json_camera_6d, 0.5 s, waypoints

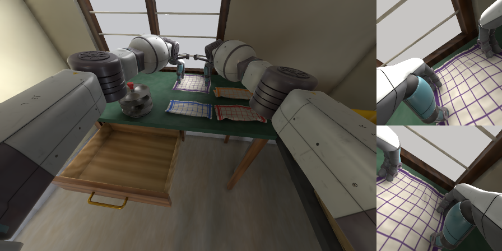R 131 -313 886, -2 70 72, 16 -71 69, 56, tips 21 20 153, 30 96 155, 6 96 155. L -56 -339 906, 1 69 72, -17 71 -68, 56, tips 22 -20 153, 30 -96 155, 6 -96 155. Base. Head 7 46. Camera 1239, 0 -70 -72
{"right": {"position": [0.131, -0.313, 0.886], "rotation": [-0.986, -0.129, 0.103, 0.164, -0.706, 0.689], "gripper": 0.056, "thumb": [0.021, 0.020, 0.153], "index": [0.030, 0.096, 0.155], "middle": [0.006, 0.096, 0.155]}, "left": {"position": [-0.056, -0.339, 0.906], "rotation": [0.985, 0.113, -0.127, -0.169, 0.711, -0.682], "gripper": 0.056, "thumb": [0.022, -0.020, 0.153], "index": [0.030, -0.096, 0.155], "middle": [0.006, -0.096, 0.155]}, "base": [0.000, 0.000, 0.000], "head": [0.119, 0.800]}

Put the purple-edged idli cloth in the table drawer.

{"right": {"position": [0.131, -0.310, 0.889], "rotation": [-0.986, -0.129, 0.103, 0.164, -0.706, 0.689], "gripper": 0.056, "thumb": [0.021, 0.020, 0.153], "index": [0.030, 0.096, 0.155], "middle": [0.006, 0.096, 0.155]}, "left": {"position": [-0.056, -0.335, 0.910], "rotation": [0.985, 0.113, -0.127, -0.170, 0.711, -0.682], "gripper": 0.056, "thumb": [0.022, -0.020, 0.153], "index": [0.030, -0.096, 0.155], "middle": [0.006, -0.096, 0.155]}, "base": [0.000, 0.000, 0.000], "head": [0.118, 0.800]}
